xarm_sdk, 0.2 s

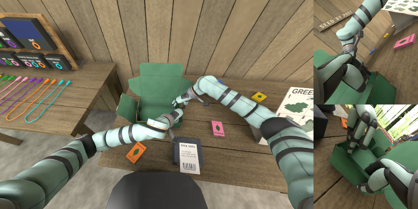R 508 -131 56, 0 -1 -100, 3 100 0, 25, tips 13 20 104, 18 58 105, 4 59 105. L 429 -119 84, 33 -31 -89, -66 60 -45, 0, tips 18 -37 68, 14 -43 105, 5 -37 62. Base. Head 0 44. Camera 148 1 558, 61 0 -79, 0 -100 0
right.set_servo_cartesian([508.3, -131.4, 56.2, -179.7, 0.2, 178.1])
right.set_gripper_position(264)
right.move_thumb(12.8, 20.4, 104.4)
right.move_index(17.8, 57.5, 105.4)
right.move_middle(3.6, 58.7, 105.1)
left.set_servo_cartesian([429.3, -118.7, 84.2, -153.0, -0.1, -132.5])
left.set_gripper_position(0)
left.move_thumb(17.6, -36.9, 67.5)
left.move_index(14.0, -43.1, 105.4)
left.move_middle(4.9, -36.6, 62.5)
base.move(0.0, 0.0, 0.0)
head.move(0.0, 43.9)

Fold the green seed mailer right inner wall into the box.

right.set_servo_cartesian([509.5, -131.3, 41.5, -179.7, 0.2, 178.0])
right.set_gripper_position(204)
right.move_thumb(12.8, 22.2, 104.3)
right.move_index(17.8, 56.4, 105.2)
right.move_middle(3.6, 57.7, 105.1)
left.set_servo_cartesian([431.1, -119.1, 70.4, -154.3, 0.1, -132.5])
left.move_thumb(17.6, -37.0, 67.6)
left.move_index(15.0, -38.6, 103.5)
left.move_middle(4.9, -36.7, 62.5)
